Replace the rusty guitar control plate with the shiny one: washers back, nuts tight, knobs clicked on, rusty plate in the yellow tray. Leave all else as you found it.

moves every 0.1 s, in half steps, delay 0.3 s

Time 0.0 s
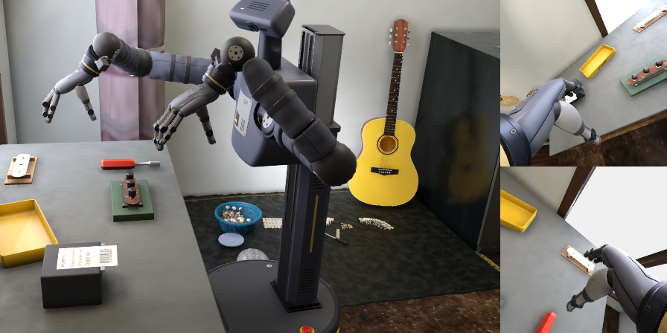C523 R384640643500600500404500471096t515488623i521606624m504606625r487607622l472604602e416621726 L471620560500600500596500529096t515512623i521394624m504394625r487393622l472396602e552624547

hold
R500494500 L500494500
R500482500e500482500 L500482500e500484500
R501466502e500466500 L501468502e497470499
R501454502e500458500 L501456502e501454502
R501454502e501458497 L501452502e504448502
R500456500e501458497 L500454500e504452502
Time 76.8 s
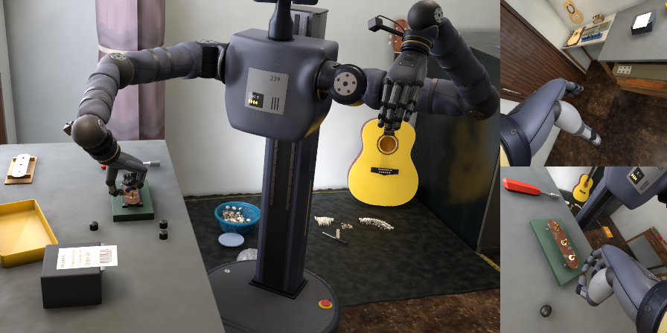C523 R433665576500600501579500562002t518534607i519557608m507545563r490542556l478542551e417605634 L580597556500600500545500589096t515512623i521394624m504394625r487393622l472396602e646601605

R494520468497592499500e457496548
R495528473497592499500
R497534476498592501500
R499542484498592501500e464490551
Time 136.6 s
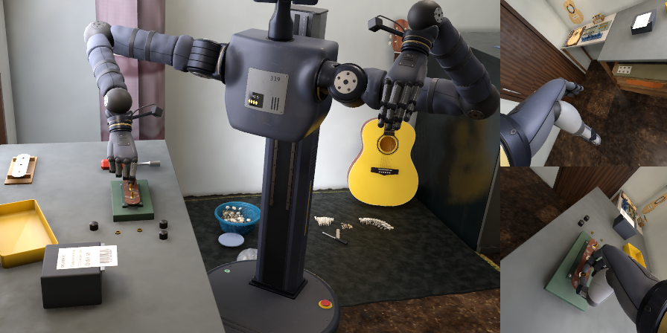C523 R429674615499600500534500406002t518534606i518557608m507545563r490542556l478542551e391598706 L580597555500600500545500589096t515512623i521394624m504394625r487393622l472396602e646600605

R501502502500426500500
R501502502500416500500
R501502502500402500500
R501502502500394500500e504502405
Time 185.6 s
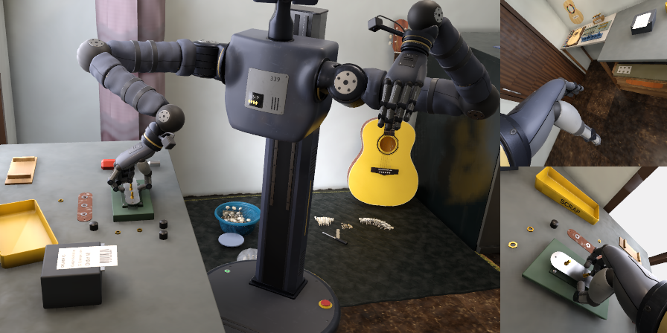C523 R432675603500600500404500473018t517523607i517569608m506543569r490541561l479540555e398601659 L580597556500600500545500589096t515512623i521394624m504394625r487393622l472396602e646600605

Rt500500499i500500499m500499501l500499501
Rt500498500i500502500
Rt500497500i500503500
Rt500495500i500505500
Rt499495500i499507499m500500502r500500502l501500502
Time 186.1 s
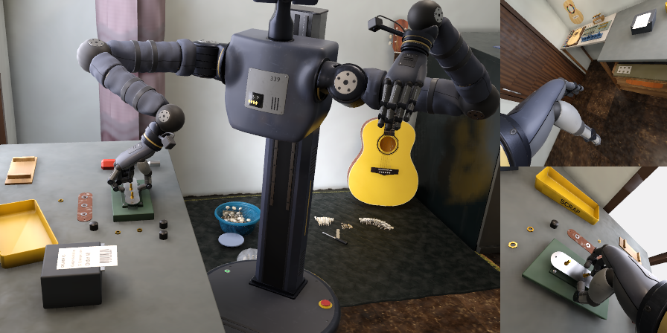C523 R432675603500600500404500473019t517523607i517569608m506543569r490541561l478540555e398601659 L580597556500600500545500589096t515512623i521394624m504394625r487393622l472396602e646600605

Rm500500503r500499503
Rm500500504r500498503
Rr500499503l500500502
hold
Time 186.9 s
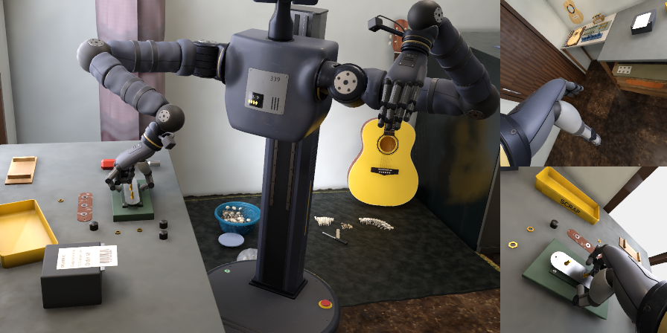C523 R432675603500600500404500473029t516516607i516577607m506543574r490540565l478539559e398601659 L580597556500600500545500589096t515512623i521394624m504394625r487393622l472396602e646600605

R500476500e499482506
hold
R500498500
hold
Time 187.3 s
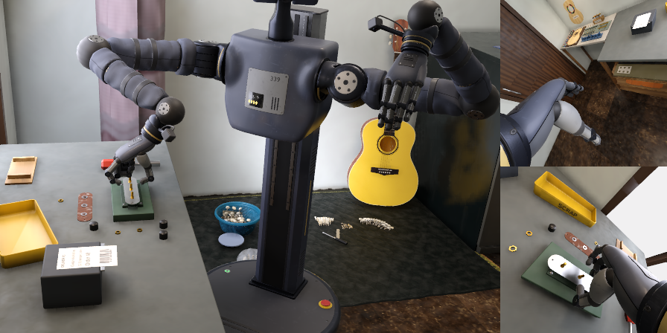C523 R432670604500600500404500473029t516516607i516577607m506543574r490540566l478539559e398599660 L580597556500600500545500589096t515512623i521394624m504394625r487393622l472396602e646600605

hold
R491488501500492500500t501510499i501492500
R476476503500482500500t500508500i500497500
R446478508500468500500t500507498i501494498m500500498r500500498l501500499
R418486509500456500500t500503500i500495500m500501500r501500500l501500500
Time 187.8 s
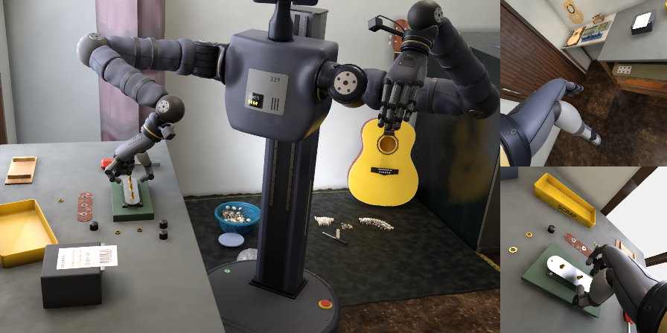C523 R431669603500600500404500472029t516517607i516577607m506543574r490540566l478539559e398597662 L580597555500600500545500589096t515512623i521394624m504394625r487393622l472396602e646600606

R406496512500448500500t501505500m500500501e472506629
R405506510500442500500i500496501r500500501e483512627
R416528510500444500500t500501500i500497500
R434548508498450501500t500501500
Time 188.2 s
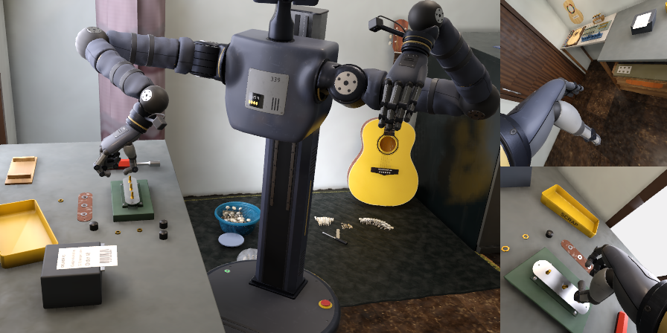C523 R418665605500600500415500447016t517525606i517569607m506544573r490540565l479539559e391596684 L580597556500600500545500589096t515512623i521394624m504394625r487393622l472396602e646600605

R460552504497464499500t500499499i501497499m500500499
R484542501499478498500t501507497i502491497m500500497r500501498l500500498
R498524501500488500500t500501499i500498499m500501500r500501500l500499500
Rt501507498i501494498m500500498r500500498l500500499
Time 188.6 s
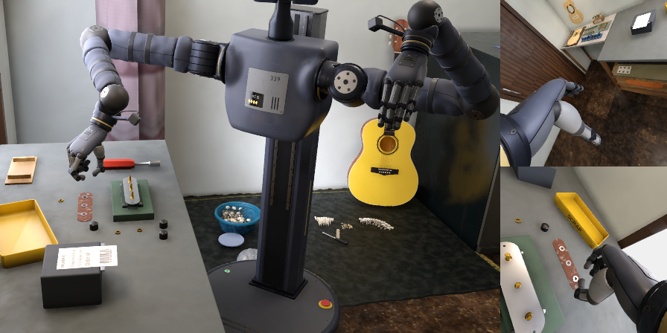C523 R401672607500600500442500419011t517528607i517566607m506543574r490540566l479539559e390602701 L580597556500600500545500589096t515512623i521394624m504394625r487393622l472396602e646601605

R500502500t500497502i499505502m500500502r500500501l500500501
hold
R500500500
hold
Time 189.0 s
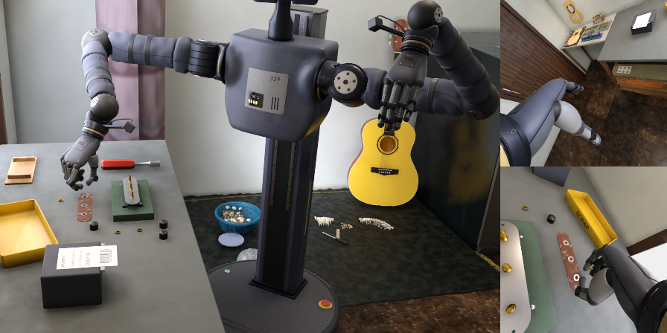C523 R400677607500600500448500414004t518533605i519560605m506543573r490540565l479539559e390603702 L580597556500600500545500589096t515512623i521394624m504394625r487393622l472396602e646600605

hold
hold
R498514501
R498528501
R499530503
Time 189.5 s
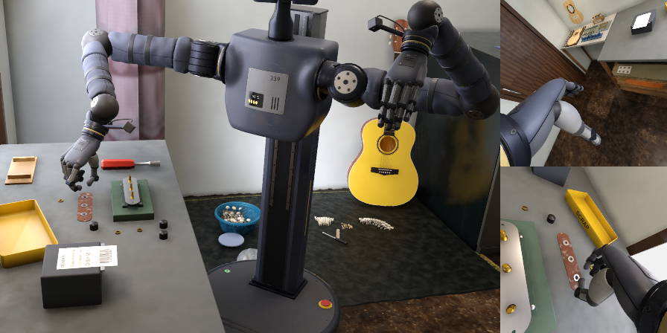C523 R400677607500600500448500414010t518529607i518565607m506543574r490541566l479539559e390603702 L580597556500600500545500589096t515512623i521394624m504394625r487393622l472396602e646600605

R501526502
R500520500
R500516500
hold
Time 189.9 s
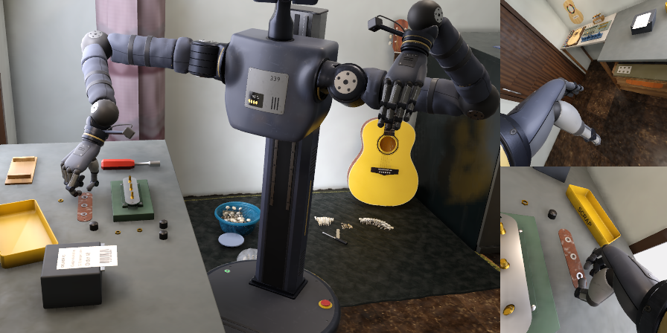C523 R400682607500600500448500414010t518529607i518565607m506543574r490541566l479539559e390605701 L580597555500600500545500589096t515512623i521394624m504394625r487393622l472396602e646600605

hold
hold
Rt500505500i500496501
hold
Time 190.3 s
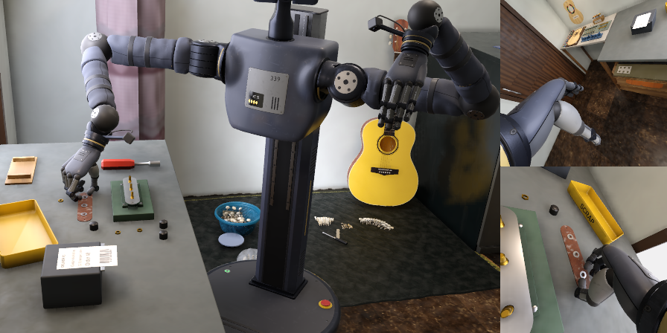C523 R400684607500600500448500414010t518529606i518565607m506543574r490541566l479539559e390605700 L580597556500600500545500589096t515512623i521394624m504394625r487393622l472396602e646600605

Ri500496501
Ri501495500
Rt500501500
Rt500499500i500500501
Rt500500499i500499499m500500499
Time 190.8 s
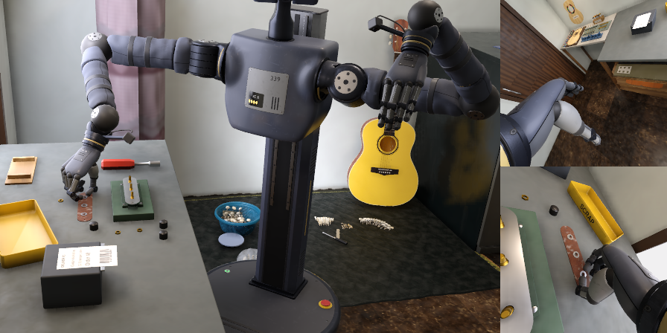C523 R400684607500600500448500414003t518534606i518561608m506543574r490541566l479539559e390605700 L580597556500600500545500589096t515512623i521394624m504394625r487393622l472396602e646600605

Rt500501498i500498498m500500497r500500497l500500497
R499502503t500503498i500496498l501500497
R500494500m500500497r500500497
R500486500m500500497r500500497l501501498e501492502
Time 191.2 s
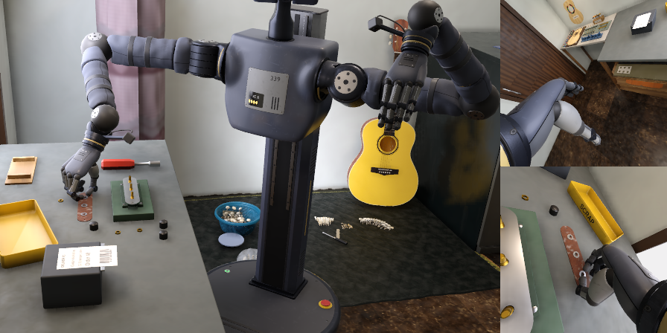C523 R400684607500600500448500414003t518533606i518559607m507543574r490541566l479539559e390605700 L580597556500600500545500589096t515512623i521394624m504394625r487393622l472396602e646600605

R500482500m500500497l500500498e501490502
R503468501500494500500t500501500i500497500m500500497r500500497l500500498e501490513
R509446504500482500500i500498500m500500497r500501498l500501498e503484524
R532436510500470500500l500501499
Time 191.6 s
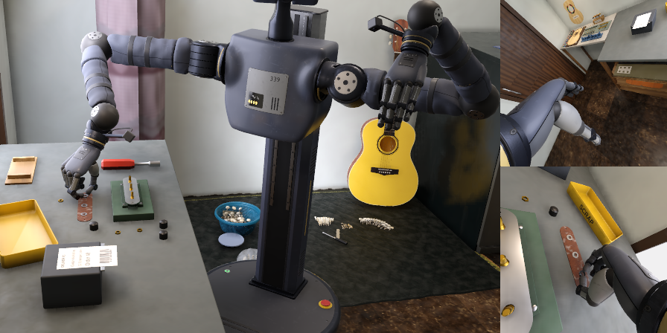C523 R400682607500600500448500414003t518534606i518559607m507543569r490541561l479540555e390604700 L580597556500600500545500589096t515512623i521394624m504394625r487393622l472396602e646600606

R564442519500460500500t500502499i500497499m500501500r500501500
R587462526500456500500l500500501
R596484529500454500500
R587500526500462500500t500503499
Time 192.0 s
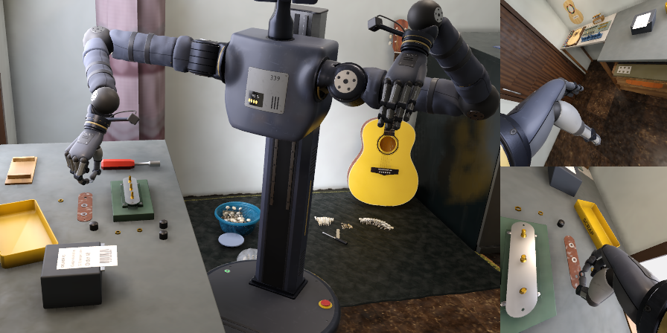C523 R408670609500600500468500405003t517533606i518559608m507544567r490541560l479541554e391601707 L580597556500600500545500589096t515512623i521394624m504394625r487393622l472396602e646601605

R564508519502474499500i501496498
R537508510501486497500m500500499l500500499
R517504504501494497500
Rl501500500
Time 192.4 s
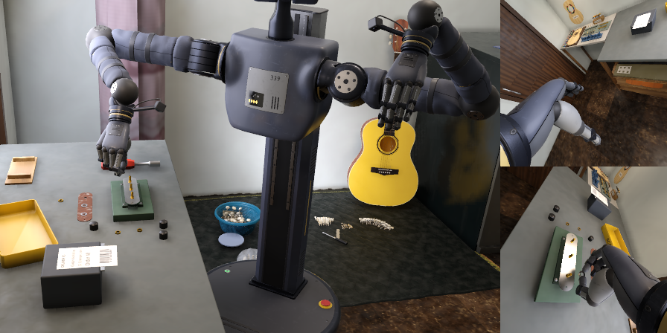C523 R426668615499600500495500400003t517533606i518558608m507544568r490542560l478541555e391602709 L580597556500600500545500589096t515512623i521394624m504394625r487393622l472396602e646601605

Rm500500501
hold
R500500500
hold
hold
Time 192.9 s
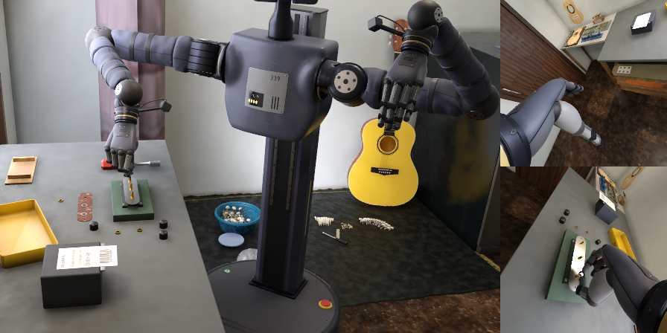C523 R428669615500600500498500400003t517533607i519558608m507544567r490542560l479541554e391602709 L580597556500600500545500589096t515512623i521394624m504394625r487393622l472396602e646601605

R499504498
R498506497
R499510498
R500514500
R500516500
R498516501
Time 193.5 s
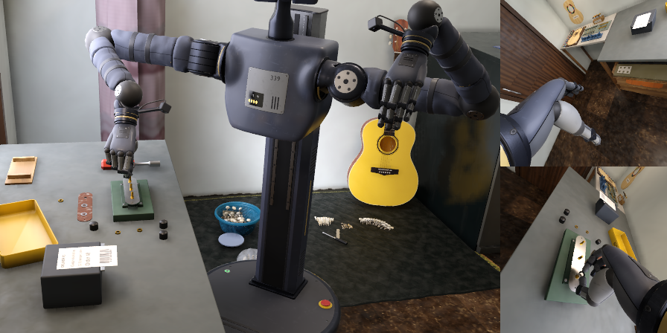C523 R428670615500600500498500400003t517533607i519558608m507544568r490542560l479541554e391602709 L580597556500600500545500589096t515512623i521394624m504394625r487393622l472396602e646601605

R500514500
R500510500498500501500
R500508500
R500508500
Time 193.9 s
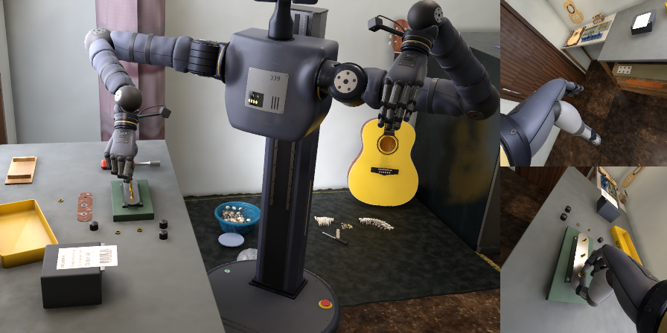C523 R428673615501600500498501400003t517533607i519558608m507544568r490542560l479541554e391603708 L580597556500600500545500589096t515512623i521394624m504394625r487393622l472396602e646601605

hold
hold
Rt500502499i500498499
Rt500501500i500499500
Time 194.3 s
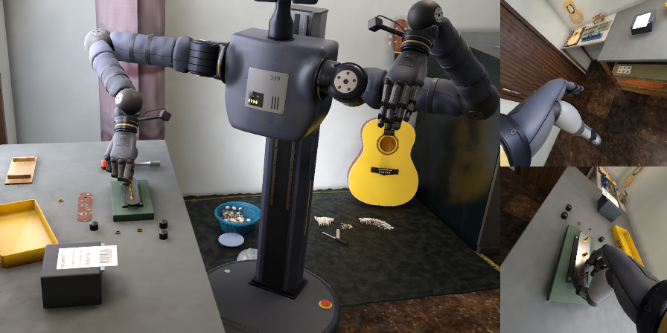C523 R428675615500600500498500400003t517533607i519558608m507544568r490542560l479541554e391603707 L580597556500600500545500589096t515512623i521394624m504394625r487393622l472396602e646601605

Rt500499500i500501500
Rt500497500i500502500
Rt500496501i500504500
Rt500495500i500505500
Rt500496500i499507500m500499503r500500502l500500502
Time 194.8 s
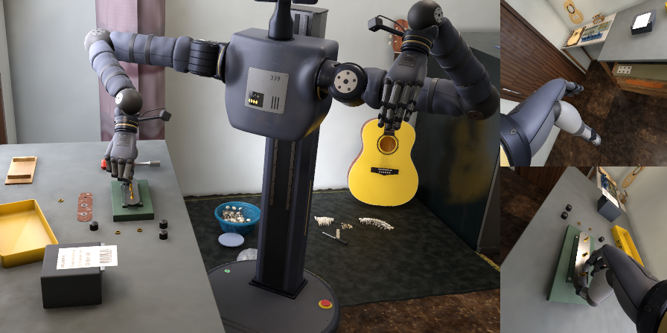C523 R428675615500600500498500400004t517533607i519558608m507544568r490542560l479541554e391604707 L580597556500600500545500589096t515512623i521394624m504394625r487393622l472396602e646601605

Ri499504500m500499505r500500503l500498503
R500498500
R500480500m500500503r499500502l500499503
R497460499t500502500r499500502e504486507
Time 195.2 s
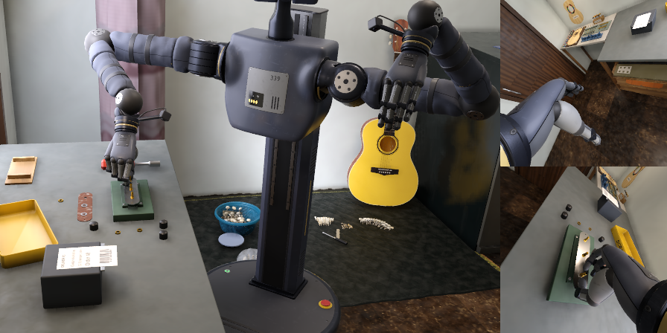C523 R428675615500600500498500400012t517528607i518564608m507544569r490541561l479540555e391604707 L580597556500600500545500589096t515512623i521394624m504394625r487393622l472396602e646601605

R486456490m500500501e502482503
R471462476l500500501
R451478460r500499501
R435490446
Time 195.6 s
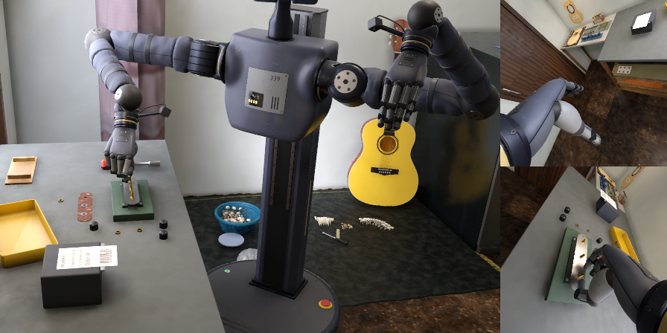C523 R428671615500600500498500400012t517527607i518565608m507543573r490541564l479539558e391602708 L580597555500600500545500589096t515512623i521394624m504394625r487393622l472396602e646600605

R429500440
R432510444r500500501e497490454
R441530452e498494459
R453548463e499502461
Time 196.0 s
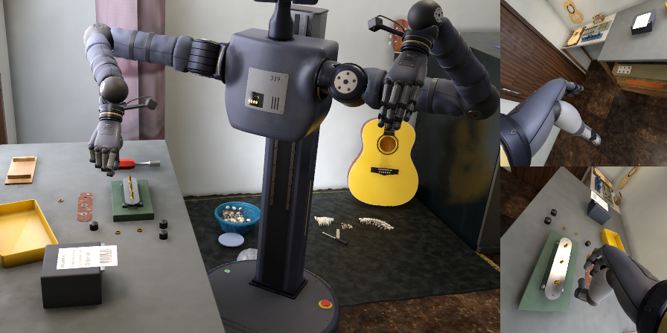C523 R418665607500600500498500400010t517529607i518565608m507543574r490541565l478539559e391599705 L580597556500600500545500589096t515512623i521394624m504394625r487393622l472396602e646601605

R474548481
R491536494
R497520499
R500508500
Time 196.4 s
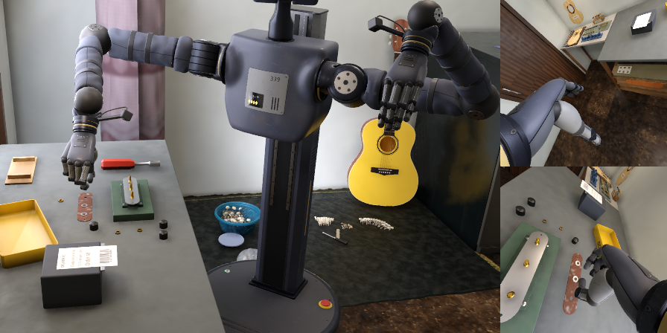C523 R404673595500600500498500400010t517529607i518565608m507543574r490541566l478539559e390599694 L580597555500600500545500589096t515512623i521394624m504394625r487393622l472396602e646600605

hold
hold
hold
hold
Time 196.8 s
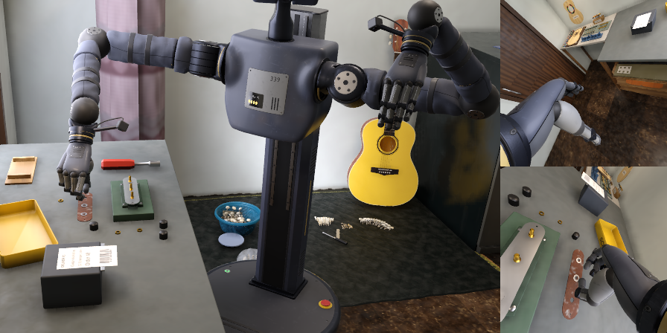C523 R403677595500600500498500400010t517529607i518565608m507543574r490541566l478539559e390600693 L580597556500600500545500589096t515512623i521394624m504394625r487393622l472396602e646600605

hold
R497512502
R497526502
R497530502
R498526501
R500520500
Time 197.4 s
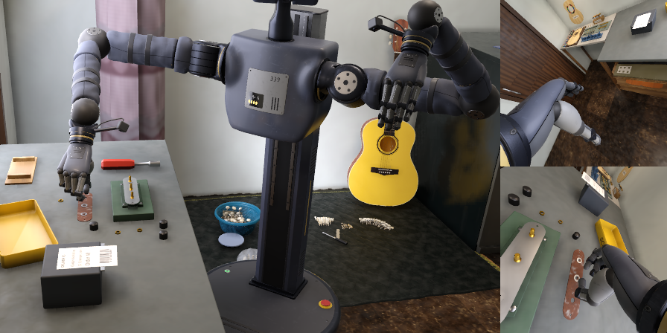C523 R403678595500600500498500400010t517529607i518565608m507543574r490541566l478539559e390600693 L580597556500600500545500589096t515512623i521394624m504394625r487393622l472396602e646600605

R500514500
R500508500
hold
hold
